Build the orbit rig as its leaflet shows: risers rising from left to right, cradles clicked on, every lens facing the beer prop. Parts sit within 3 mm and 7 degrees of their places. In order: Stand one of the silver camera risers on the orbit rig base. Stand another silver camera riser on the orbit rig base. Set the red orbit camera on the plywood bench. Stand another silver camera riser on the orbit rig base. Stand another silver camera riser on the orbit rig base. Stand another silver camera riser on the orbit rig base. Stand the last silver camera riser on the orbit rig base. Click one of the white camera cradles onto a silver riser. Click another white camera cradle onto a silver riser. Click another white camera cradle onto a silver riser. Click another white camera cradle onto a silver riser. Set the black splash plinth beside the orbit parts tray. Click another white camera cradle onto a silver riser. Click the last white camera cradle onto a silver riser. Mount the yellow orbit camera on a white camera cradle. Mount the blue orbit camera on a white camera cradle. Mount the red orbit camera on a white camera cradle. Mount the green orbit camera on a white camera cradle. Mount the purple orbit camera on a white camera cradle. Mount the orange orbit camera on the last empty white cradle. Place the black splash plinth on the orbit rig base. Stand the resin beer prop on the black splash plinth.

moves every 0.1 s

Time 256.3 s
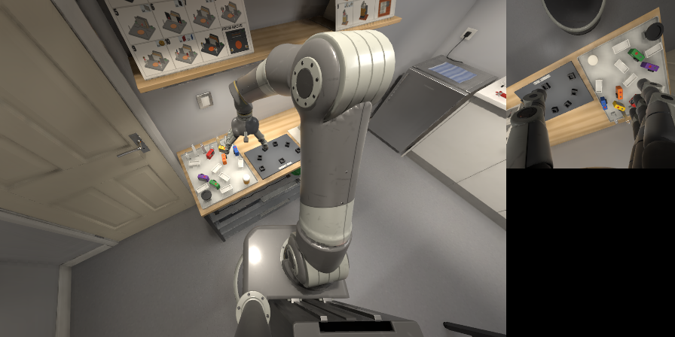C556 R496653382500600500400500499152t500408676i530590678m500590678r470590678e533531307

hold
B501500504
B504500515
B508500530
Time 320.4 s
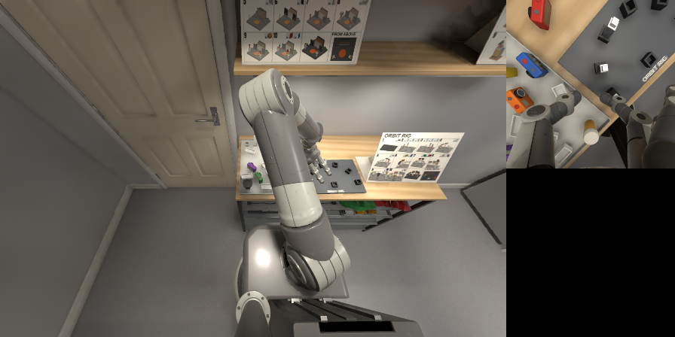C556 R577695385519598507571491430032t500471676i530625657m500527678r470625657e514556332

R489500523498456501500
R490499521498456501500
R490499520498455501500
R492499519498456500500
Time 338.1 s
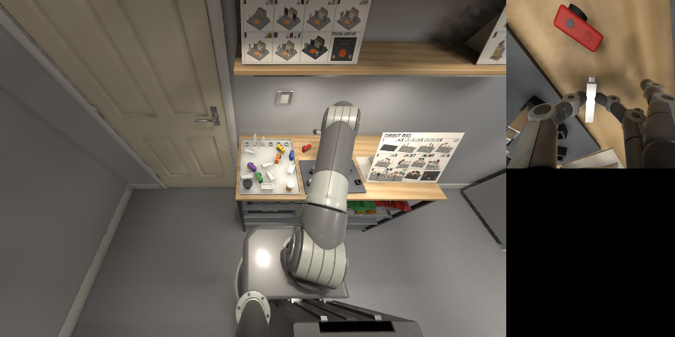C556 R618714425505600503547495588012t500482675i530595677m500517677r470595676e572591351

R500499500500500500500
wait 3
R499503500
R499506500499500501500
R499506500
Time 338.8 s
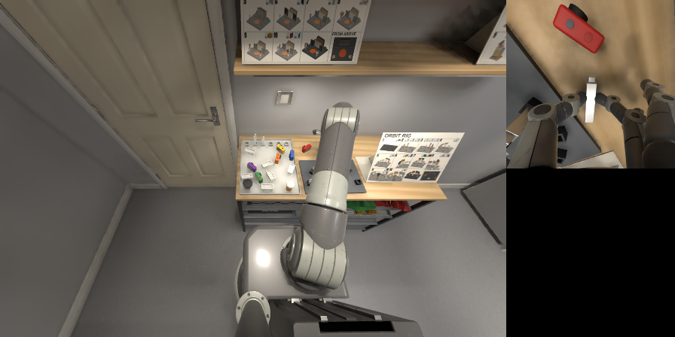C556 R618715425504600502547496588012t500482675i530595677m500517677r470595676e573593352

R500505500
R500504500
R500503500t500511496m500483493
Rt500504499m500494498
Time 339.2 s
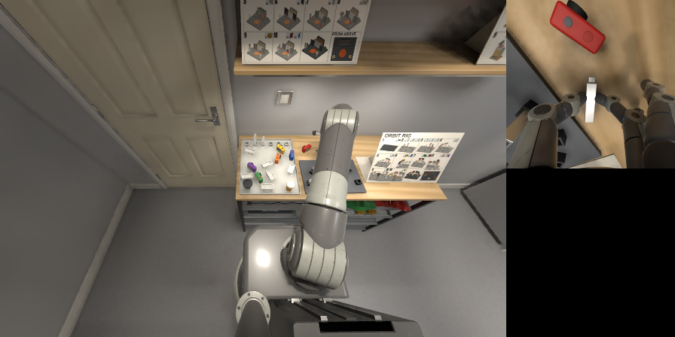C556 R618717425504600502547496588012t500481675i530595677m500517677r470595676e573594352

Rt500499500m500501500
Rt500498500m500502500
Rt500497500m500503500
Rt500496500m500503500
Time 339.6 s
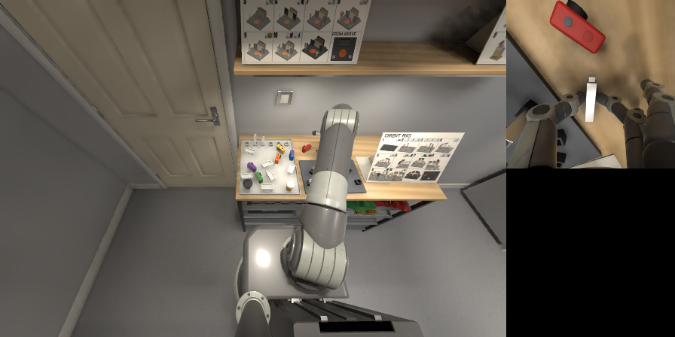C556 R618717425504600503547496588018t500479676i530595677m500520678r470595676e573594352

Rt500493500i500514492m500506500r500515492
Ri500520488m500505500r500517491
Rt500496500i500521487r500521487
Ri500516489r500515489
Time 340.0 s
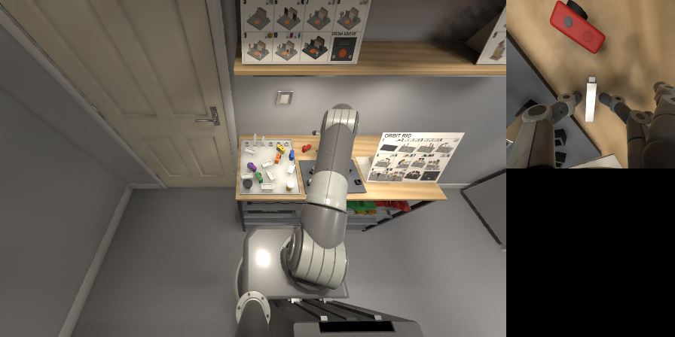C556 R618717425504600503547496588029t500473676i530614665m500525678r470613666e573594352

Ri500512491r500513490
Rr500509493
Ri500505496
Rr500502498
hold
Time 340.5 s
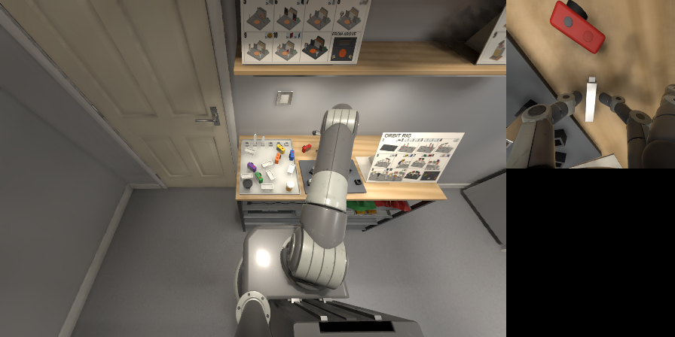C556 R618717425504600503547496588029t500473676i530625657m500525678r470624657e573594352

hold
R499497500499500496500r500503498
R499495500496500491500
R497495501493500486500r500502498
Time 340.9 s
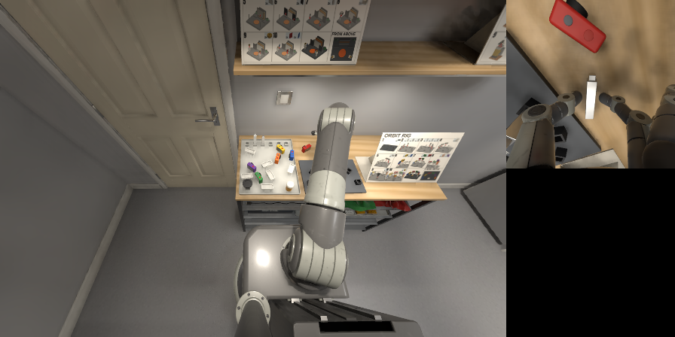C556 R618716425510599500547495588029t500473676i530625657m500525678r470624658e569594353

R497496502491499481500
R496498502490499477500
R496499502490499475500
R497500502490499477500
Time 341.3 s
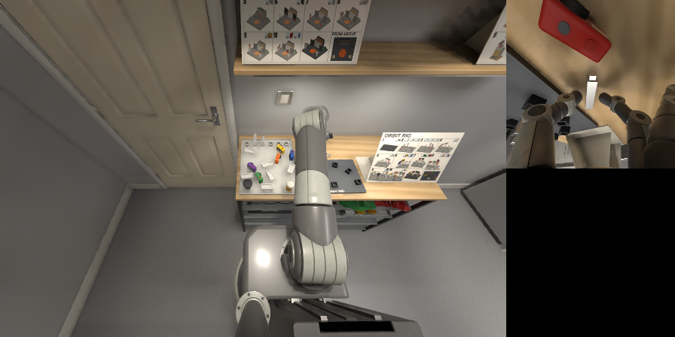C556 R618715425541590487544493589029t500473676i530625657m500525678r470625657e550603358

R497501503491499480500
R497502502493499485500
R497501501496499490500
R499500500498499495500
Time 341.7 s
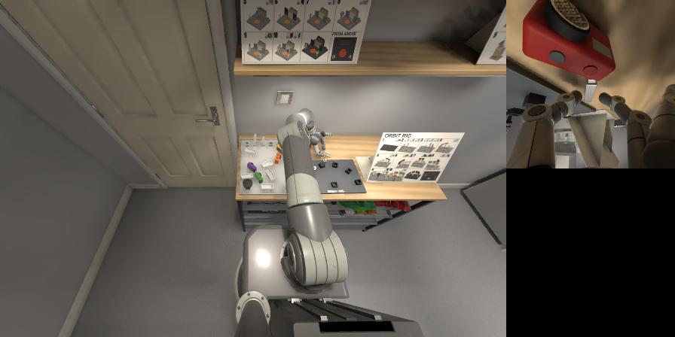C556 R617715426560577479542492590029t500473676i530625657m500525678r470625657e542616359

hold
hold
hold
R500500500
R501500500
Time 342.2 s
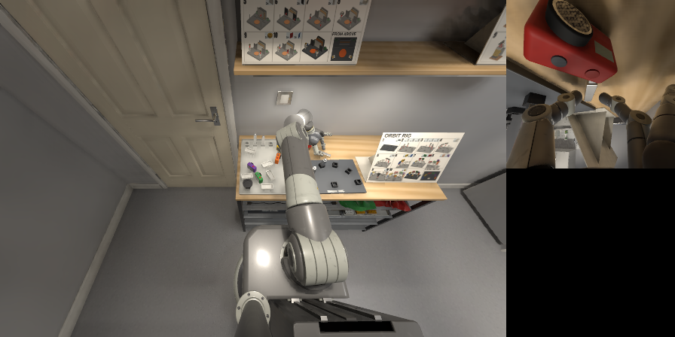C556 R617715426561576479541492591029t500473676i530625657m500525678r470625657e541617359

hold
hold
R500502499
R500505499501499500500
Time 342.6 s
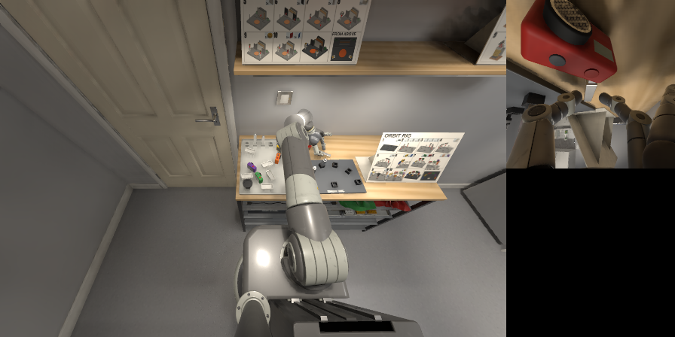C556 R617715426561576479541492591029t500473676i530625657m500525678r470625657e541617359

R500506500
R500505500
R500505500
R500504500
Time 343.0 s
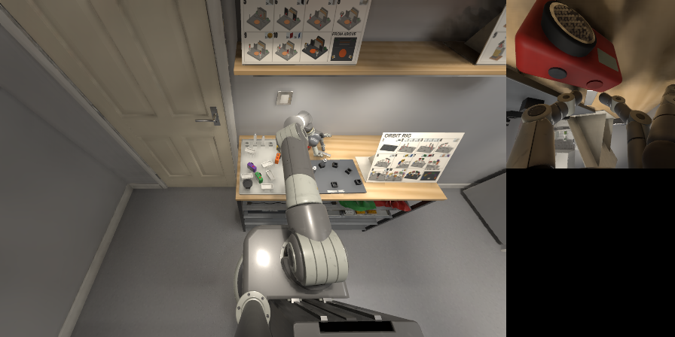C556 R617717426561577480540492591029t500473676i530625657m500525678r470625657e541618359

hold
Rt500499500
Rt500504500m500496500
R499504501501500500500
hold
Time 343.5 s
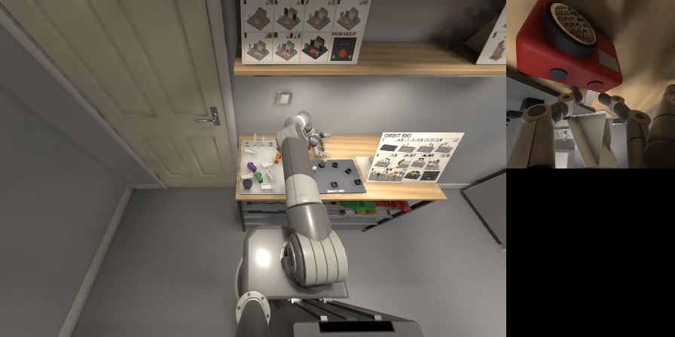C556 R617717426561576480540492591026t500473676i530625657m500523678r470625657e541618360

Rt500504500m500496500
Rt500505500m500496500
Rm500496500
Rt500505500
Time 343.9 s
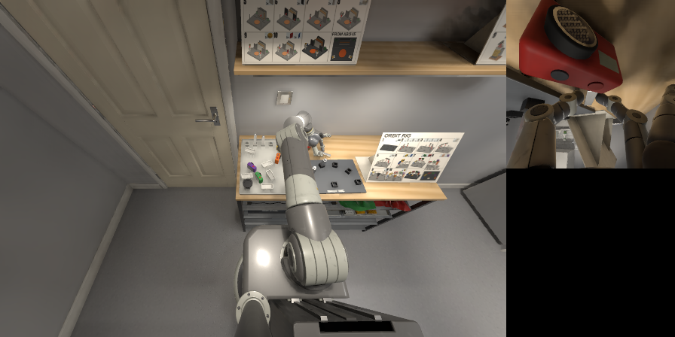C556 R617717426561576480540492591019t500476676i530625657m500519678r470625657e541618360

Rt500502499
Rt500507498i500498502m500490497r500496503
Rt500512495i500494505m500483493r500493506
Rt500514495i500490508m500481492r500493506
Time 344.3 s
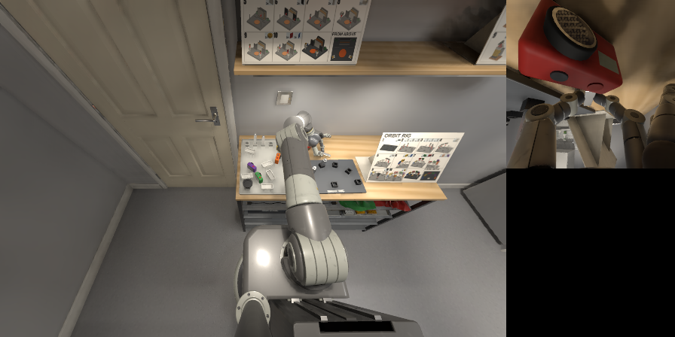C556 R617717426561576480540492591013t500478675i530621660m500514677r470620661e541618360

R501503500t500513496m500484494r500492506
R501500500t500512496i500492506m500485494r500492506
R501496501i500492506m500486494r500492506
R501490501t500510497i500492505m500486494r500492505
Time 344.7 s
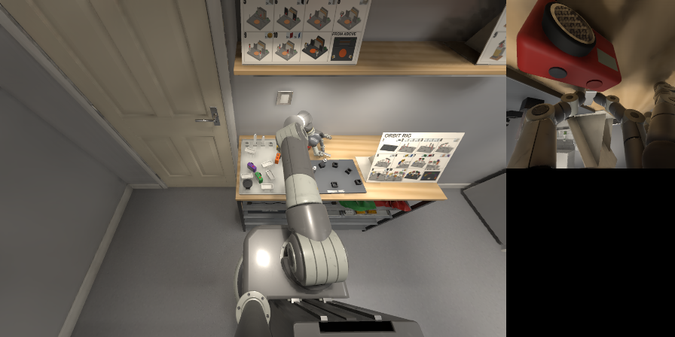C556 R617716426561577480540492591013t500479675i530611668m500515677r470611667e541617359

R500483500t500506498i500492505m500492497r500492505
R499482500i500493504m500491497r500492505
R499486500t500509497i500492504m500487495r500492505
R500492500t500512496m500484493r500492504
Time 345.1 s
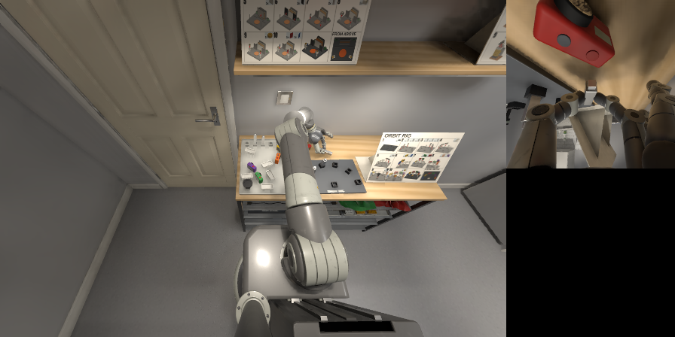C556 R617710426561577480540491591013t500479675i530602673m500515677r470602673e539612359

Rt500513495i500494503m500481491r500496502
R500499500t500515494i500494503m500478490r500497501
Rt500516494m500476489r500497501
Rt500517493m500475488
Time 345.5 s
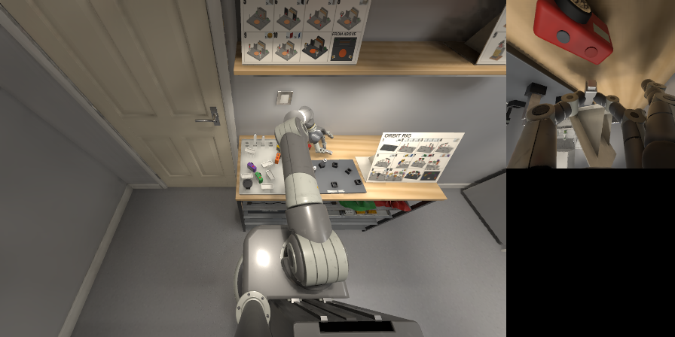C556 R617709426561577480540491591012t500480675i530595676m500515677r470596676e539611359

Rr500497501
Rm500476488
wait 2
R502486498500501501500
R504473494501503502500
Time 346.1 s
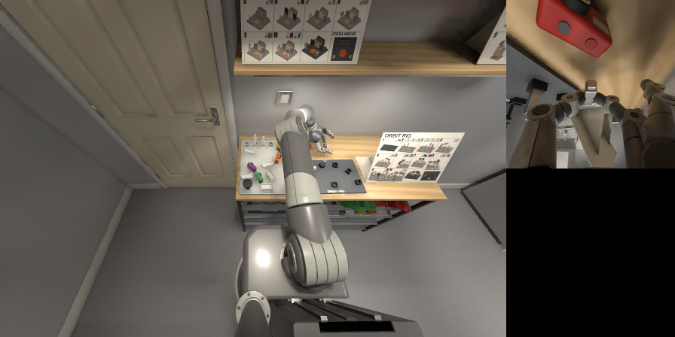C556 R618705425560577480541491591012t500480675i530595676m500515677r470594676e539609359

R507467486505511507500
R509471477508519513500
R511478470513527517500
R509486465517533519500
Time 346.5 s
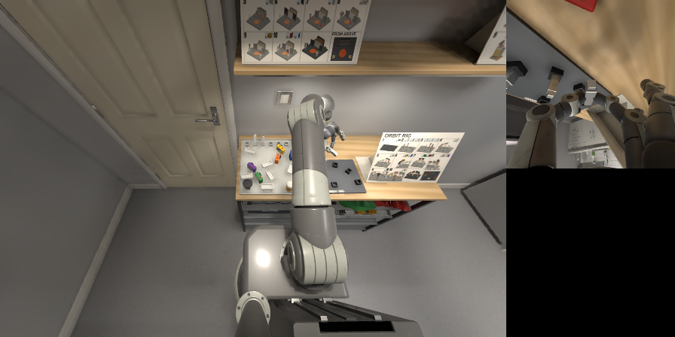C556 R621695414536591478570489571012t500480675i530595676m500515677r470594676e547591356

R506491465521535518500
R504495466524535516500e524448475
R503496468526535512500
R504496470526535508500
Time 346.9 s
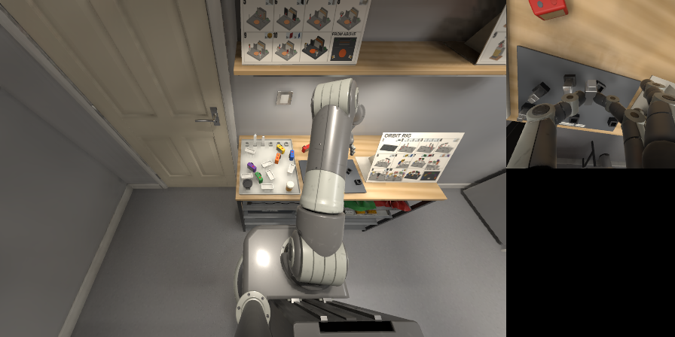C556 R622693401510599503597490520012t500480675i530595676m500515677r470594676e557568345

R504497474524531505500
R505498478522527501500
R505499481519524499500
R504499486512516499500
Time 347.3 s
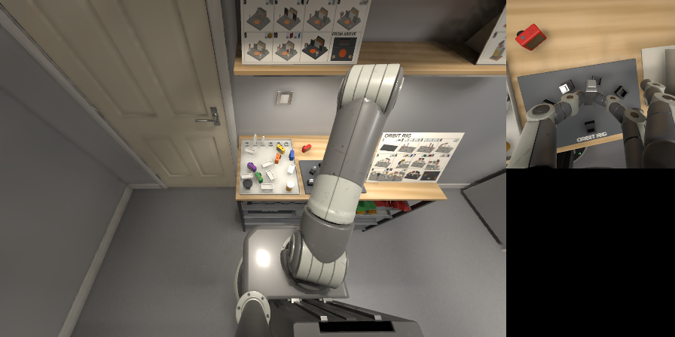C556 R624692392515595529597492478012t500480675i530595676m500515677r470594676e565552332

R503499492506509499500
R502500497504506499500
R502499497504505498500
R502499496504505498500
